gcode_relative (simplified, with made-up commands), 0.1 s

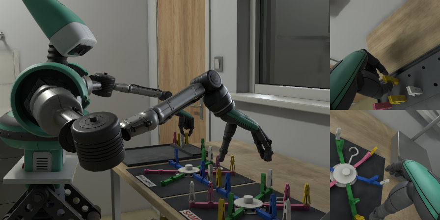R 524 -285 187, 0 0 -100, 100 0 0, 96, tips 15 -12 123, 21 106 124, 4 106 125, -13 107 122, -28 104 102. L 553 633 73, 0 0 -100, -96 -28 0, 6, tips 15 -32 124, 15 -62 125, 6 -43 74, -10 -40 66, -21 -39 59. Base. Camera 187 -1243 441, 14 98 -13, 99 -14 -2

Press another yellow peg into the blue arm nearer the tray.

T2 G91 G1 X0.0 Y0.0 Z0.0 A0.0 B0.0 C0.0 S0.1
T2 M100 (thumb) 0.0 -1.2 0.0
T2 M100 (index) 0.2 1.3 0.0
